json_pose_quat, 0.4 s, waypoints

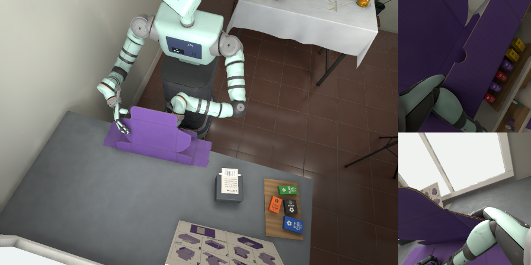R 587 -107 945, 6 93 -38, 99 -11 -11, 81, tips 12 -11 103, 18 89 104, 4 87 105. L 541 66 806, 15 14 -98, -98 18 -12, 81, tips 13 9 103, 19 -89 104, 3 -91 105. Base. Camera 991 272 1863, -44 -7 -90, -27 96 6
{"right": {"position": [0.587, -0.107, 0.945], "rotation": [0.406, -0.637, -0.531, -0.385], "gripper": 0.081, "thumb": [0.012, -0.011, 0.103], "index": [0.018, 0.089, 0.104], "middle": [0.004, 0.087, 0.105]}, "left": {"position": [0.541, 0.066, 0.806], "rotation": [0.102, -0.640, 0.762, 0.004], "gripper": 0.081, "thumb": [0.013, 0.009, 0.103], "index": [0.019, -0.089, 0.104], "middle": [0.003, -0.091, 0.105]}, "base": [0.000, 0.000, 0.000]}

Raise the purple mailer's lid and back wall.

{"right": {"position": [0.682, -0.106, 0.940], "rotation": [0.450, -0.687, -0.439, -0.366], "thumb": [0.013, -0.011, 0.103], "middle": [0.003, 0.089, 0.106]}, "left": {"position": [0.539, 0.066, 0.798], "rotation": [0.087, -0.638, 0.765, 0.016], "gripper": 0.070, "thumb": [0.013, 0.008, 0.103], "index": [0.018, -0.086, 0.105], "middle": [0.007, -0.079, 0.107]}}
